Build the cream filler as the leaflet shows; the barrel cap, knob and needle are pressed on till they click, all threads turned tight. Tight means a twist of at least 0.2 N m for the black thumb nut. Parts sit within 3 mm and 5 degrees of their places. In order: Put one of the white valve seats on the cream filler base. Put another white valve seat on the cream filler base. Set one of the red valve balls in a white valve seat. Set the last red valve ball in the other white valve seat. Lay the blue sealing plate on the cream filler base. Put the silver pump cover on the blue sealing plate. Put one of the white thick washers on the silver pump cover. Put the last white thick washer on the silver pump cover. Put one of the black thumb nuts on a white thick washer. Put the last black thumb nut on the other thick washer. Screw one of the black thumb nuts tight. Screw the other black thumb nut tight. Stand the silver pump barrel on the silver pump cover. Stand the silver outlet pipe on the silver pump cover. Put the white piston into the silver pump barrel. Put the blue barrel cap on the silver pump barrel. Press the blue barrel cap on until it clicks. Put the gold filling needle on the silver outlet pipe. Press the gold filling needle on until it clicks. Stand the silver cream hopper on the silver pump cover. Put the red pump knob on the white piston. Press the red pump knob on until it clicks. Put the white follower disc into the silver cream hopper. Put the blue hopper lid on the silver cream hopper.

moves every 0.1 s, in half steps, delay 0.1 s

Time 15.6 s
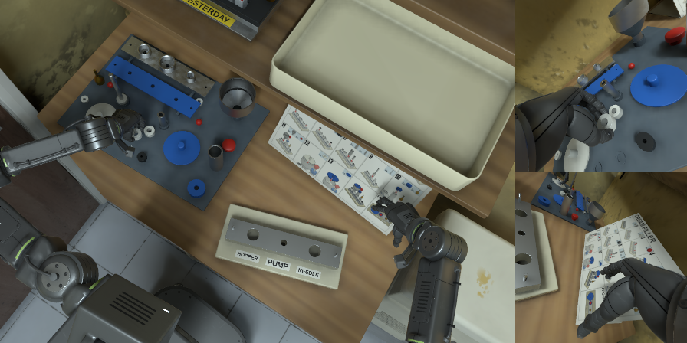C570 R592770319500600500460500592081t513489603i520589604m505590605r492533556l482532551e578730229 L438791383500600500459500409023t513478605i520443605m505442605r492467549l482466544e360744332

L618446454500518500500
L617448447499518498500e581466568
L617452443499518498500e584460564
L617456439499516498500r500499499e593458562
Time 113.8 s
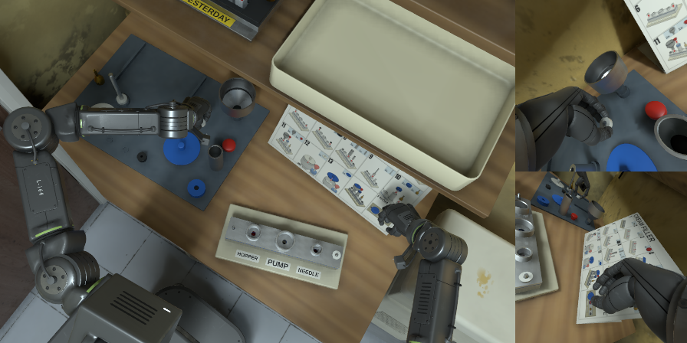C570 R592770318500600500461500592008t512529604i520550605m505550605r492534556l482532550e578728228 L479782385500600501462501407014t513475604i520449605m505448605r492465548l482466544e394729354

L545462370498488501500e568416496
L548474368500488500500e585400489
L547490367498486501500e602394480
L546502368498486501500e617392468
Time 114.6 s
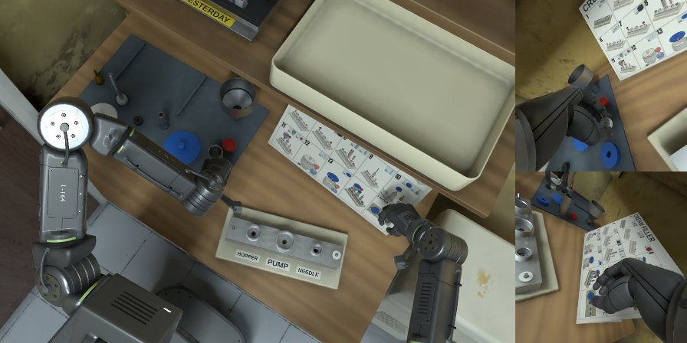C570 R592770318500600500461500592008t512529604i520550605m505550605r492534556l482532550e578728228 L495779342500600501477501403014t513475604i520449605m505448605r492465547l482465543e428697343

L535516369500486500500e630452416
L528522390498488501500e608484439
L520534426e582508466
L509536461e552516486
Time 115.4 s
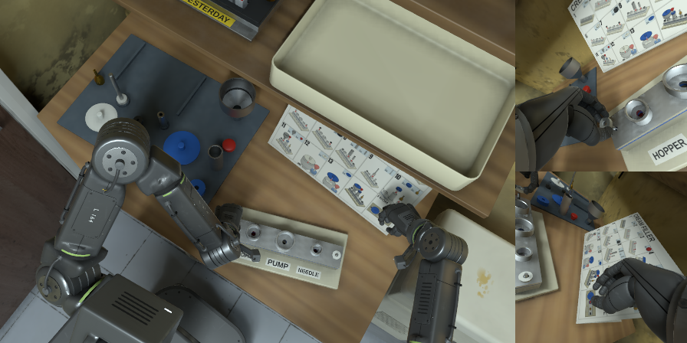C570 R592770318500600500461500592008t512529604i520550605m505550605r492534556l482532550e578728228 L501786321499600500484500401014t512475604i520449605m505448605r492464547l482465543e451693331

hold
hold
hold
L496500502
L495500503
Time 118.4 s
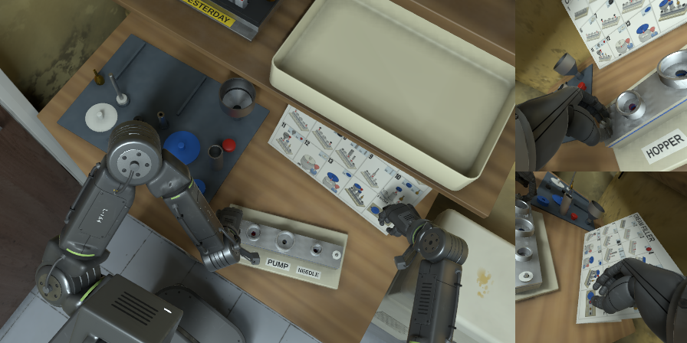C570 R592770318500600500461500592008t512529604i520550605m505550605r492534556l482532550e578728228 L501793321499600500484500401016t512477604i520449605m505447606r492464547l482465543e455697331

L497496499t500502500i500498500m500498500
L496496500t500503500i500497500m500497500
L496482500t500506500i500492500m500493500r500500501l500501502
L496456500t501504500r500502505l501502503
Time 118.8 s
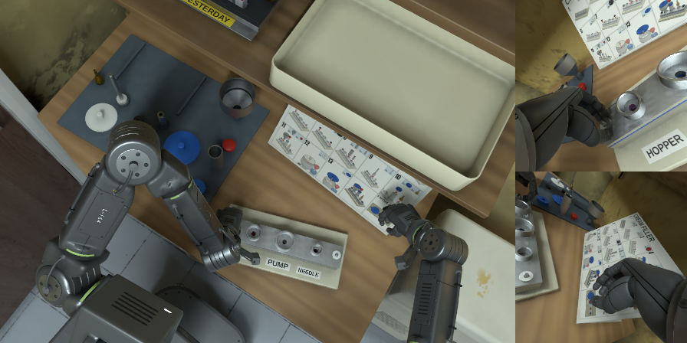C570 R592770318500600500461500592008t512529604i520550605m505550605r492534556l482532550e578728228 L501792321499600500484500401022t512479604i520446605m505443606r492464547l482465543e454696331

L489438517500504500500r500501504l501502505
L476432549500514500500t500502500i500497500e406466520
L458440583500526500500t500502500i500498500m500499499r500500502l500500503e373476538
L443454607499532498500e349494548
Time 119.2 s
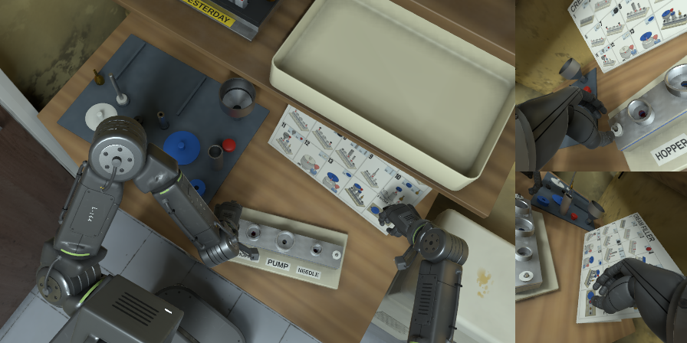C570 R592770318499600500461499592008t512529604i520550605m505550605r492534556l482532550e578728228 L499783325499600500479500402032t512483604i520439605m505438606r492465552l482467548e441691334

L432470615499536498500i500499500m500499500r500500502e331526562
L423482615501536497500t500501500i500499500r500500502l500500501e317568569
L416494610502538499500i500499500m500499500e307608568
L406504604502538499500t500501500e302636550
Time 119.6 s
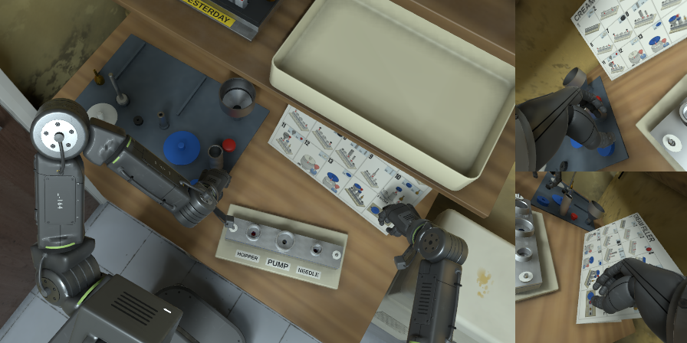C570 R592770318500600500461500592008t512529604i520550605m505550605r492534556l482532550e578728228 L488777344501600499460500408034t512484604i520437605m505437605r492465554l482467549e411699345

L396516595502536499500t500501500i500499500m500499500r500501501e304652522
L386524585502534499500e315664491
L380530572503528501500t500502500i500499500m500499500e336662464
L373534560t500501500e356646440
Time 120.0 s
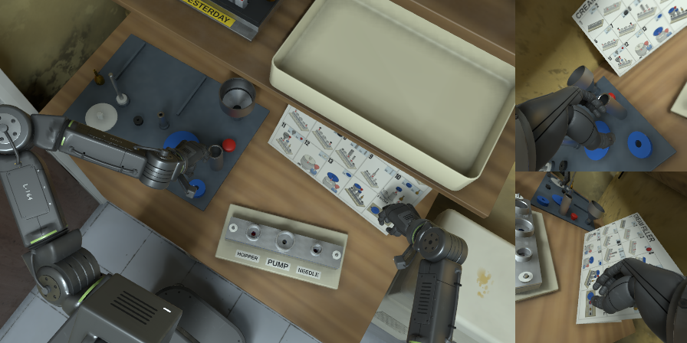C570 R592770318500600500461500592008t512529604i520550605m505550605r492534556l482532550e578728228 L474779358501600499443500418036t512485604i520436605m505436605r492466555l482467550e386718348

L369538551t500501500i500499500m500499500e375626421
L368540540e390608407
L371548534e410592403
L378556530
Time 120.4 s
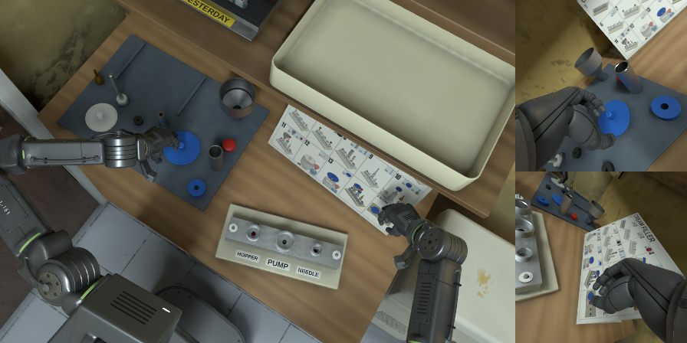C570 R591769318500600500461500592008t512529604i520550605m505550605r492534556l482532550e578728228 L450786368501600500437501422038t512486604i520435605m505435605r492466555l482467550e359745331

L403564522
L439566514
L472554503
L491532500
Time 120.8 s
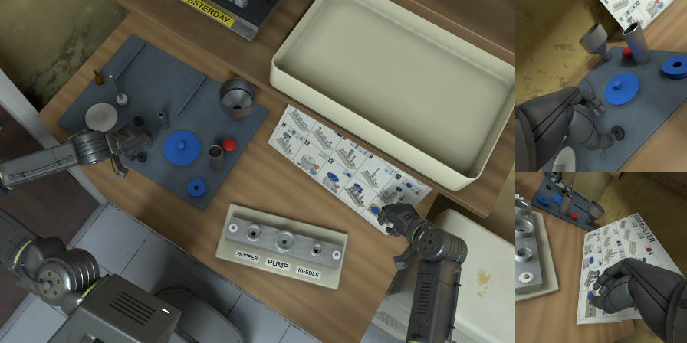C570 R591769318500600500461500592008t512529604i520550605m505550605r492534556l482532550e578728228 L435797372501600500437500422038t512486604i520435605m505435605r492466555l482467550e352752321

hold
hold
hold
hold
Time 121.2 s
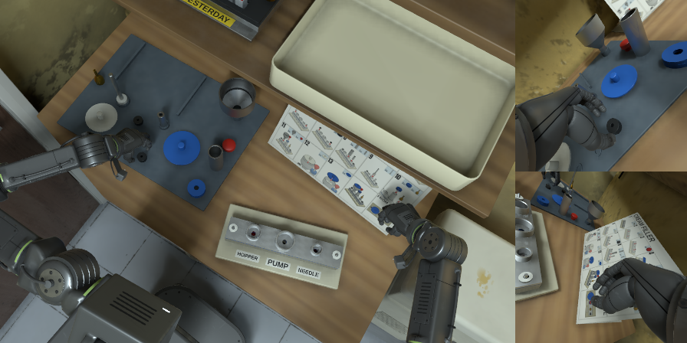C570 R592769318500600500461500592008t512529604i520550605m505550605r492534556l482532550e578728228 L435800372500600500437500422038t512486604i520435605m505435605r492466555l482467550e352752321

hold
hold
L503498496
hold
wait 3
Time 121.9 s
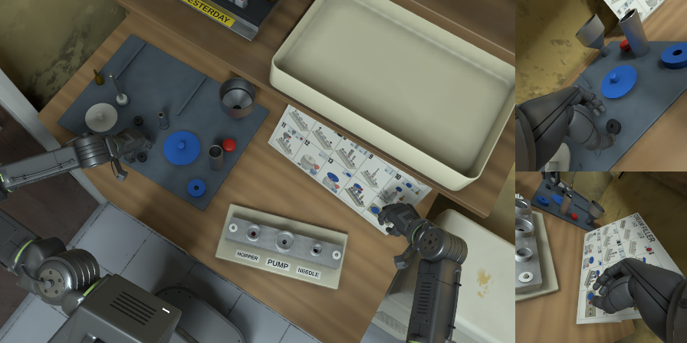C570 R592769318500600500461500592008t512529604i520550605m505550605r492534556l482532550e578728228 L435800372500600500438500422038t512486604i520435605m505435605r492466555l482467550e352752321

L502512499
L502528499498502501500e507484514
L502536499t501494500i500503500m500503500
L501536497t500498500i500502500m500502500
L499524498t500493500i500507500m500507500
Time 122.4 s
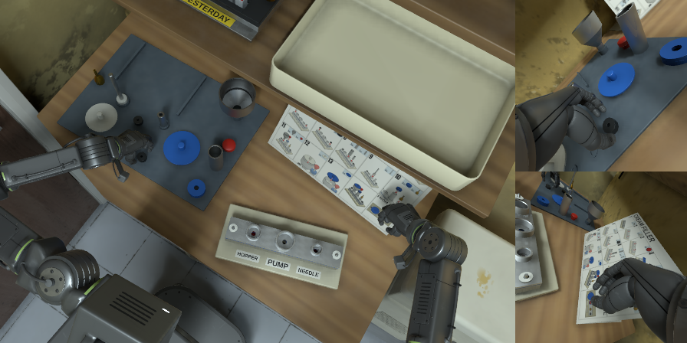C570 R592769318500600500461500592008t512529604i520550605m505550605r492534556l482532550e578728228 L436804372500600499437499422034t513483604i520437605m505437605r492466555l482467550e353750323

L499514498t500490500i500511500m500511500
Lt501494499i500502500m500503499
Lt500501500i500501500m500501500
Lt500498499i500502499m500503499
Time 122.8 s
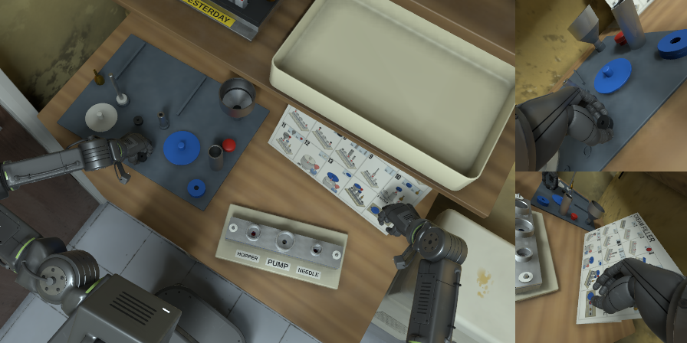C570 R591769318500600500461500592008t512529604i520550605m505550605r492534556l482532550e578728228 L436807372500600499437499422022t513478604i520443605m505442605r492466555l482467550e353750323

Lt500490497i499508498m500508498r500500499l501500499
Lt502480494i499511497m500510496r500500497l501500498
Lt502478493i499510497m500511496
L501484497l500500498
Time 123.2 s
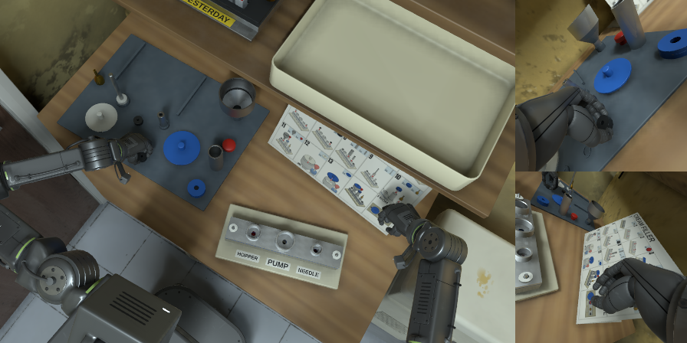C570 R592769318500600500461500592008t512529604i520550605m505550605r492534556l482532550e578728228 L436807372500600499437499422018t513476604i520447604m505445605r492466553l482467548e353750323

L504460498502502499500t502480493r500500498l500500498
L523436492502504499500r500500498
L555424485500510500500r500500498l501499498
L588422474500516500500
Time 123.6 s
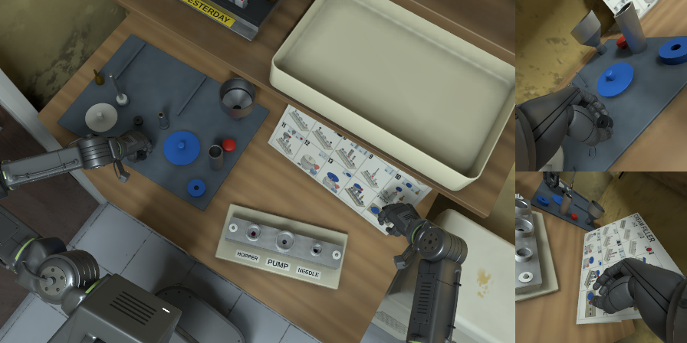C570 R591769318500600500461500592008t512529604i520550605m505550605r492534556l482532550e578728228 L438800372500600500436500423018t513476604i520447604m506444605r492467551l482467546e354749325

L607432464500518500500r500500498l500500498
L617442456500518500500
L620452448500518500500
L620458444500518500500r500499499l500499499
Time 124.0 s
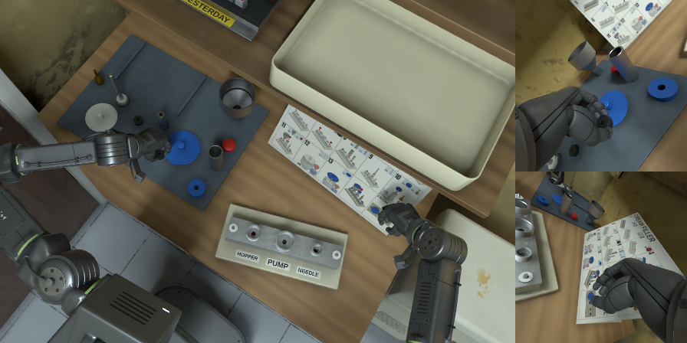C570 R592770319500600500461500592008t512529604i520550605m505550605r492534556l482532550e578728228 L455789367500600500429500430018t513476604i520447604m506444605r492467549l482467544e366740339

L619466438500518500500
L619472435499518498500e614444566
L620476432499518498500r499499499l500499499e621442558
L619480430499518498500
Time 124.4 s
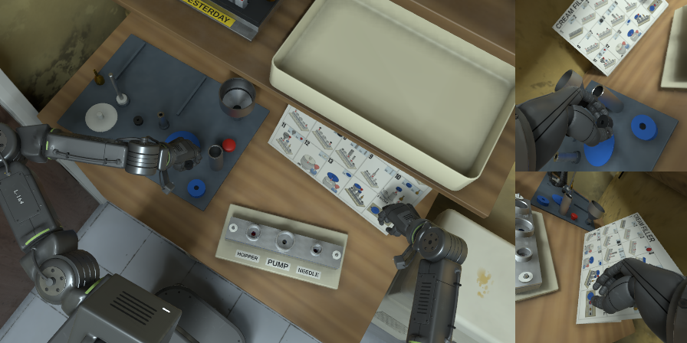C570 R592769318500600500461500592008t512529604i520550605m505550605r492534556l482532550e578728228 L475784357499600500422499438018t513476604i520447604m506444605r492466548l482466543e384731350

L618484429499518498500
L617488425499520498500
L615490426501520497500r500499499e636470519
L614494424501518497500
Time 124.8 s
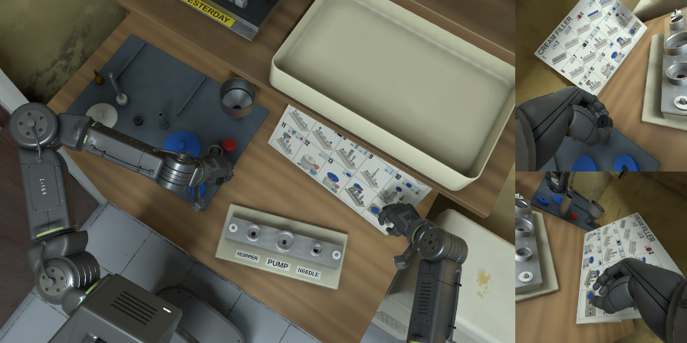C570 R592769318500600500461500592008t512529604i520550605m505550605r492534556l482532550e578728228 L495781345499600499416499446018t513476604i520447604m506444605r491465547l482465543e407725356

L616494423501518497500
L616496423499518498500
L617496425499518498500e633492482
L615498426499518498500e628494473
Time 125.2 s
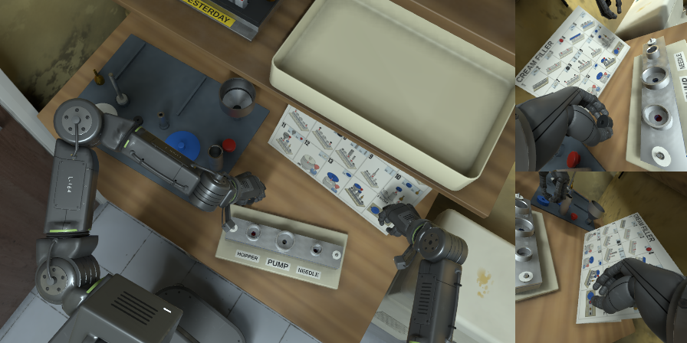C570 R592769318500600500461500592008t512529604i520550605m505550605r492534556l482532550e578728228 L515780333499600500410499455018t513476604i520447604m506444605r491464547l482465543e430722355

L615496426499520498500e625500466
L616496428501520497500e621504459
L617496430501518497500e617510452
L618498431501518497500e613514445
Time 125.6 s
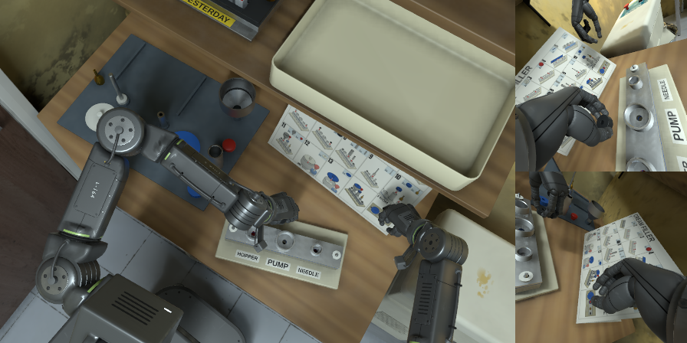C570 R592769318500600500461500592008t512529604i520550605m505550605r492534556l482532550e578728228 L535780320499600500406499466018t513476604i520447604m506444605r491464547l482465543e451721349

L618498433501518497500e608520439
L618500436501518497500
L617502439501518497500e597556435
L597512449499516498500e583572443
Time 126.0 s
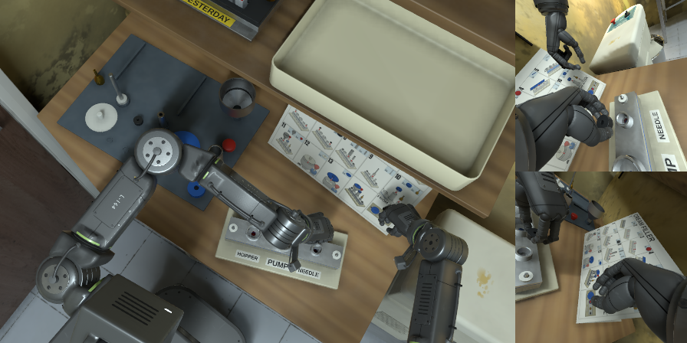C570 R592770318500600500461500592008t512529604i520550605m505550605r492534556l482532550e578728228 L555780309499600500403499475018t513476604i520447604m506444605r491464547l482465543e468725338

L563528469499510498500e556580464
L529534487e529564482
Le510544497
hold
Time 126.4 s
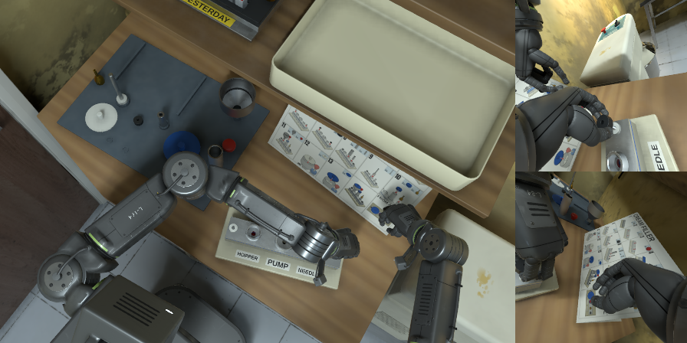C570 R592770318500600500461500592008t512529604i520550605m505550605r492534556l482532550e578728228 L566784303499600499402499481018t513476604i520447604m506444605r491464547l482465543e475736333

L498502501501500497500t503480493m499512495
L498500501
hold
hold
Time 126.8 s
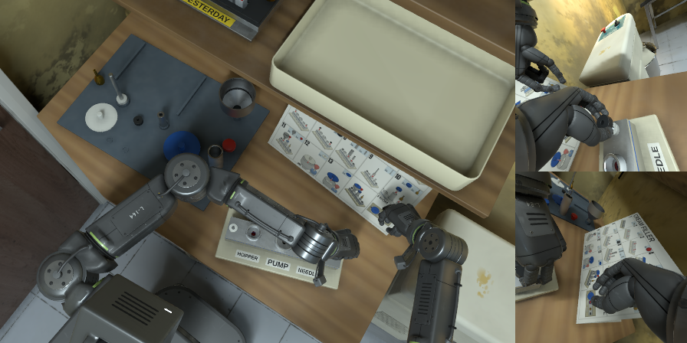C570 R592770318500600500461500592008t512529604i520550605m505550605r492534556l482532550e578728228 L566785303500600500402500481017t514476604i520447604m505445605r491464547l482465543e475737334

hold
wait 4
L496498500
L494498501
hold
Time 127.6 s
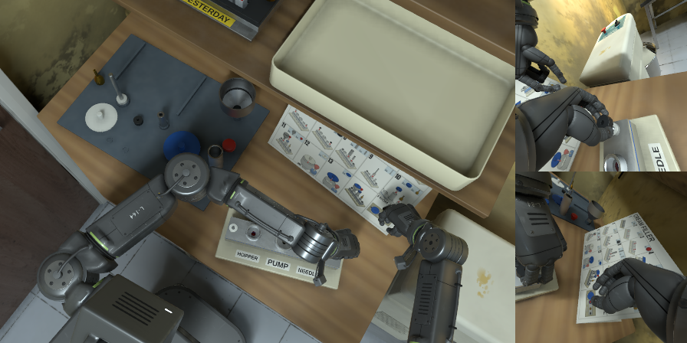C570 R592770318500600500461500592008t512529604i520550605m505550605r492534556l482532550e578728228 L566785303500600500402500481017t514476604i520447604m505445605r491464547l482465543e475737334

hold
hold
hold
L496506500
L494510501e499520503
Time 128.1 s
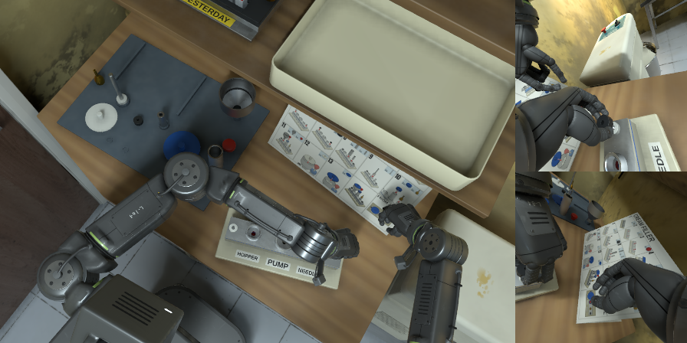C570 R592770318500600500461500592008t512529604i520550605m505550605r492534556l482532550e578728228 L566785304500600500402500481017t514476604i520447604m505445605r491464547l482465543e475737334

L495514503e499528503
L496512502e501530502
L496510502t501480493
L496508500
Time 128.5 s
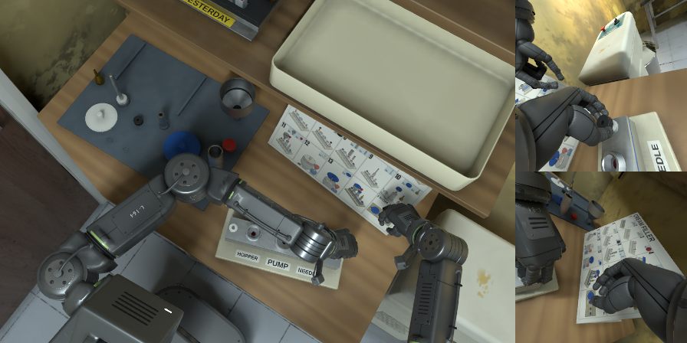C570 R592769318500600500461500592008t512529604i520550605m505550605r492534556l482532550e578728228 L566788304500600500402500481017t514476604i520447604m505445605r491464547l482465543e475741335

L495510498
L496510497
hold
L496502500
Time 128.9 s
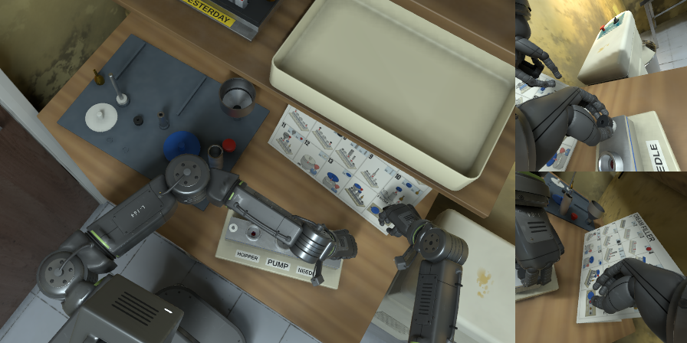C570 R592770318500600500461500592008t512529604i520550605m505550605r492534556l482532550e578727228 L566789304500600500402500481017t514476604i520447605m505445605r491464547l482465543e475742335

Lt501481493
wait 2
Lt500490497i499505499m500506498
L496498500t500501500i500501500m500501500
Li500499500m500499500
L496496500t500501500i500499500m500499500
Lt500502500i500498500m500498500
L496490500t500503500i500498500m500498500
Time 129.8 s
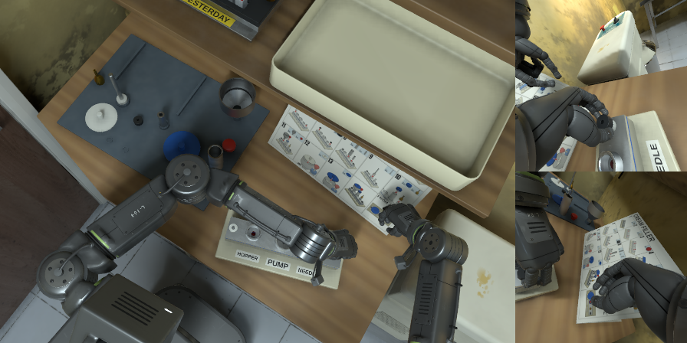C570 R592770318500600500461500592008t512529604i520550605m505550605r492534556l482532550e578727228 L565789304500600500402500481022t514478604i521444605m505442605r491464547l482465543e475742335

L489472506t500507500i500492500m500493500r500500502l500501503
L478454514t499506500i499493500m500495500r500501503
L448450534r500502506l500502505
L417458557t499503500r500500504l500501503
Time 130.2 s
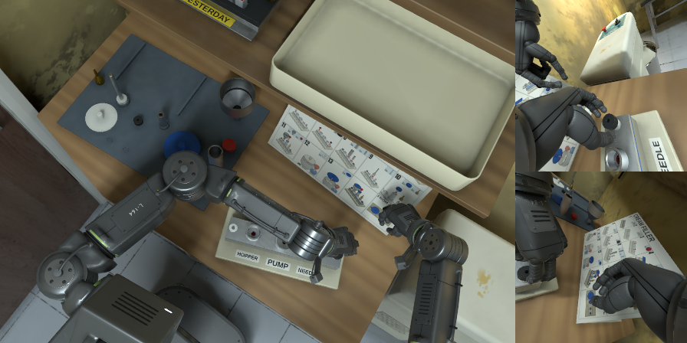C570 R592770318500600500461500592008t512529604i520550605m505550605r492534556l482532550e578727228 L563783306500600500402500481035t513484604i520436605m505436605r492466550l482466546e472740338

L392468575r500500502l500500502e402482576
L383476582r500500502l501500501
L378482582l501500501
L377484580l500500501
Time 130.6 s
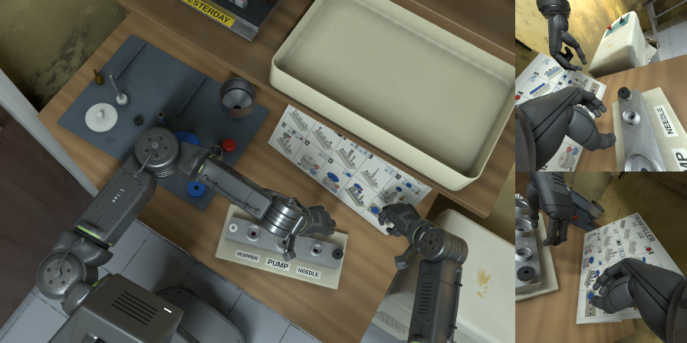C570 R592769318500600500461500592008t512529604i520550605m505550605r492534556l482532550e578728228 L545779319501600500402501481037t513486604i520436605m505436605r492466554l482467548e454737350

L377488580r500500502l500500501
L378490582l500500501e368498540
L376494583e366500530
L377494583i500499500m500499500e359500520
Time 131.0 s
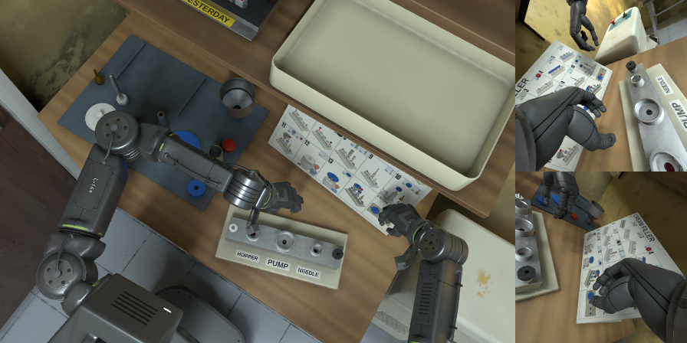C570 R592769318499600500461500592008t512529604i520550605m505550605r492534556l482532550e578727228 L525777333501600500402501481037t513486604i520436605m505436605r492466555l482467549e432738358

L376498583e362508509
L378500582e366508498
L378500582e367510488
L378502582e372510479
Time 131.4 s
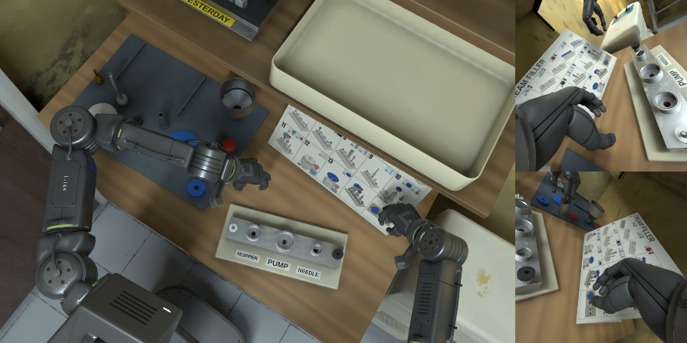C570 R592769318500600500461500592008t512529604i520550605m505550605r492534556l482532550e578728228 L505777346501600500402501481038t513486604i520435605m505435605r492466555l482467550e409739359

L379504584e376506470
L379504584
L379506584
L381506583
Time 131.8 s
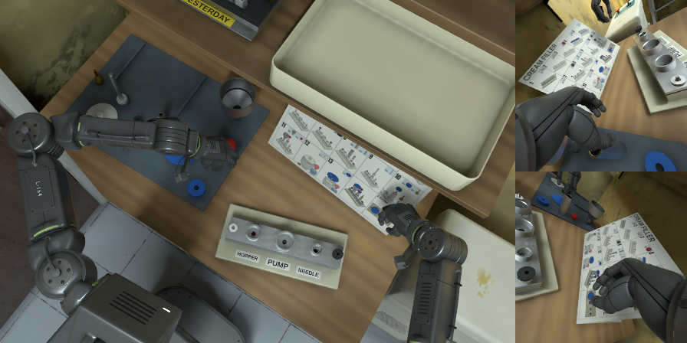C570 R592769318500600500461500592008t512529604i520550605m505550605r492534556l482532550e578728228 L486778361501600500402501481038t513486604i520435605m505435605r492466555l482467550e388740353

L382508585
L384508584
L384512584
L384514584t500501501
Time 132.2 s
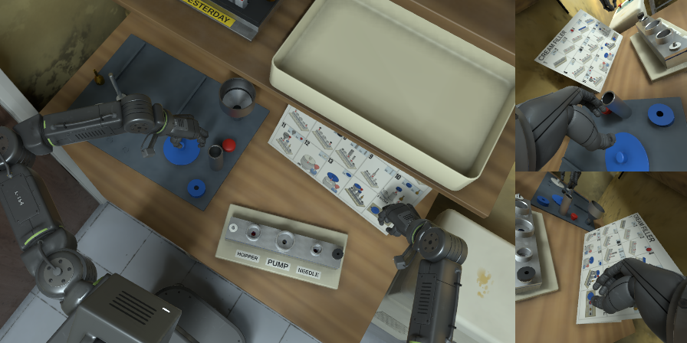C570 R592769318500600500461500592008t512529604i520550605m505550605r492534556l482532550e578728228 L469779373501600499402500481038t513486604i520435605m505435605r492466555l482467550e377741347

L383518582
L385522581
L385530578
L386538576
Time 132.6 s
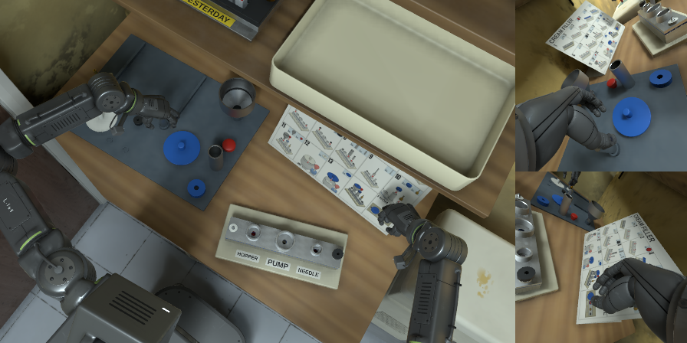C570 R591769318500600500461500592008t512529604i520550605m505550605r492534556l482532550e578728228 L447783389501600499402500481039t513487605i520435605m505435605r492466555l482467550e367742339

L394556569
L406570558
L436576538
L465568519
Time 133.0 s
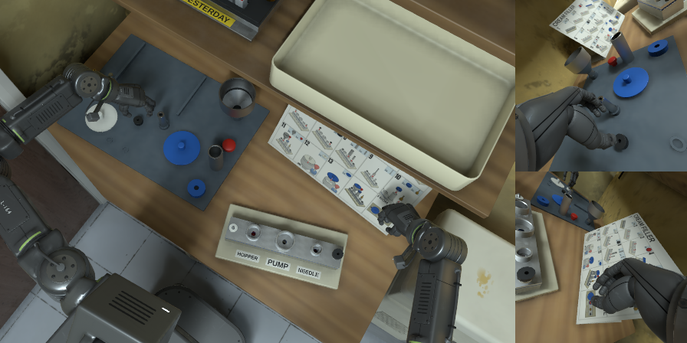C570 R591769318500600500461500592008t512529604i520550605m505550605r492534556l482532550e578728228 L432792399501600499402501481039t513487605i520435605m505435605r492466555l482467550e365743338

L488546504
hold
hold
hold
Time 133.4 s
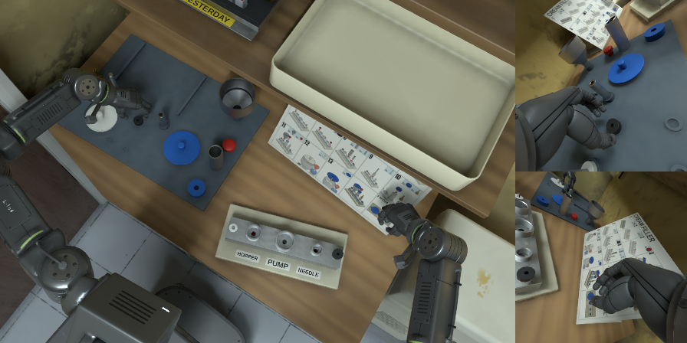C570 R591769318500600500461500592008t512529604i520550605m505550605r492534556l482532550e578728228 L430800400500600500402500481039t513487605i520435605m505435605r492466555l482467550e365744338

hold
L499498498
L499502498
L502512499
L504526498t500498500i500501501m500501500
L502534499t500493499i500502500m500503499
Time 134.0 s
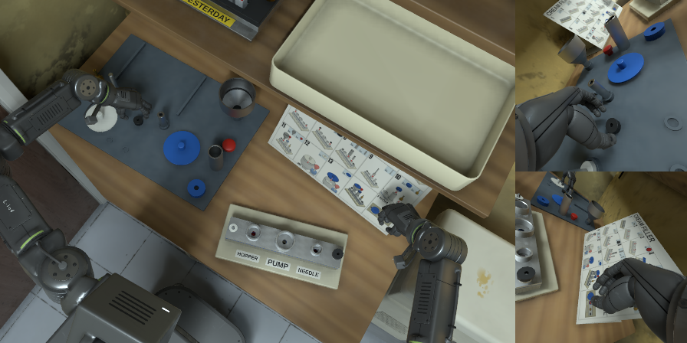C570 R591769318500600500461500592008t512529604i520550605m505550605r492534556l482532550e578728228 L430801400500600500402500481039t513487605i520435605m505435605r492466555l482467550e365745338

L501534497503500501500t500497500m500502500
L501526497t500493500i500507500m500507500
Lt500496500i500511500m500511500
L501504497500500500500t500495500i500508500m500505500
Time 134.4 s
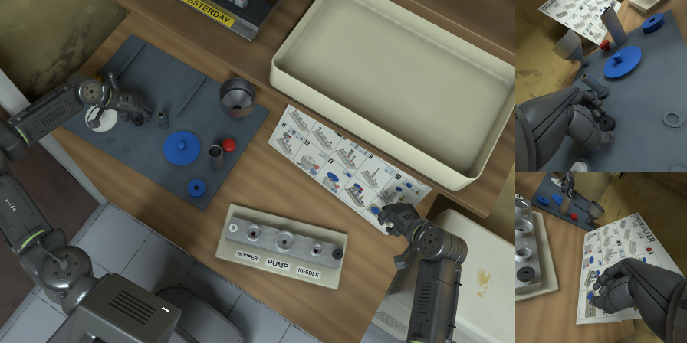C570 R591769319500600500461500592008t512529604i520550605m505550605r492534556l482532550e578728228 L430806400500600500402500481027t513480605i520440606m505441605r492466555l482467550e366746339

L499500498t500495500i500506500m500505500
Lt500494498i500501499m500501499
Lt501486496i499506498m500506498r500500498l501500499
Lt502478492i498509496m500509495l501500498
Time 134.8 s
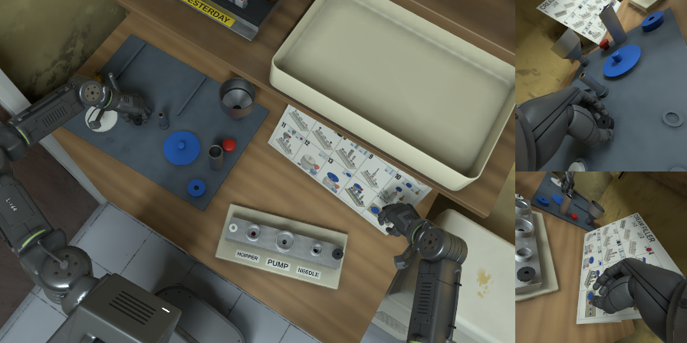C570 R591769318500600500461500592008t512529604i520550605m505550605r492534556l482532550e578728228 L430807400500600500402500481021t512478605i520445605m505445605r492466555l482467550e366746339

Li498510497m500510496r500500498
Lt502479493i498511497m499511496r500500498l500500498
Lr500500498l500500498
L502498495r500500498
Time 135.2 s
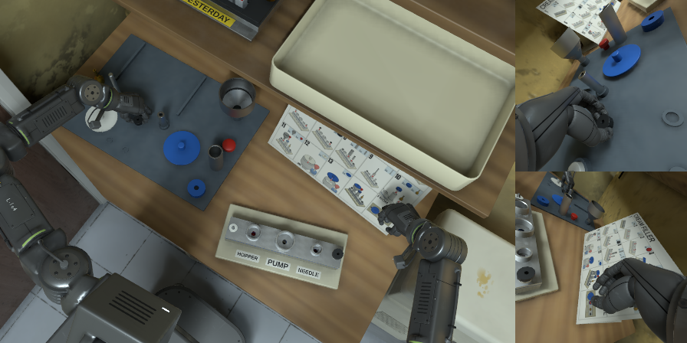C570 R591769318500600500461500592008t512529604i520550605m505550605r492534556l482532550e578728228 L430807401500600500402500481018t513476604i520446605m505445605r492466553l482467547e366746339

Lr500500498l500500498
L503498496
Lr500500498l500499498
L501498497
